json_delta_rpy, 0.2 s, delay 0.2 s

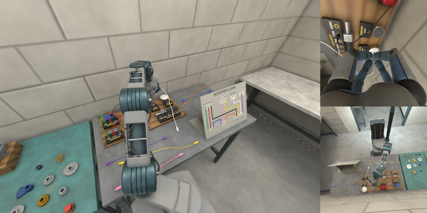R 671 -166 1051, 31 -33 -89, 76 -48 44, 17, tips 0 -17 156, 15 0 156, 0 20 157, -18 0 157. Base. Head -28 42. Camera 14 124 1554, 65 -34 -67, -46 -89 0

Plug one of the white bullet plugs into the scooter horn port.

{"arm": {"position": {"x": 0.1, "y": 6.9, "z": -40.6}, "rotation": {"roll": -6.1, "pitch": 3.9, "yaw": 1.3}, "grip": 0.01}}
